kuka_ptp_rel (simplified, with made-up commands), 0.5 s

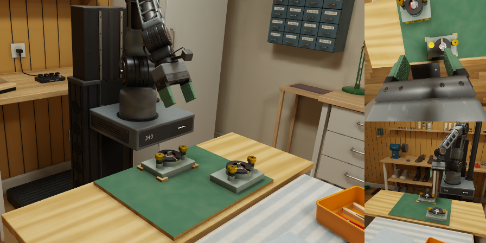R joints 29 -16 140 33 30 125, 380 -119 197, 55 1 -84, 2 -100 0, 77. Torso joints 478. Base. Camera 1051 -854 482, -63 70 -33, 73 68 6

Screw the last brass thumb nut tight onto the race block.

PTP_REL {A1 0.21, A2 -1.08, A3 0.75, A4 1.54, A5 -0.47, A6 -1.50}
GRIP(80.4)
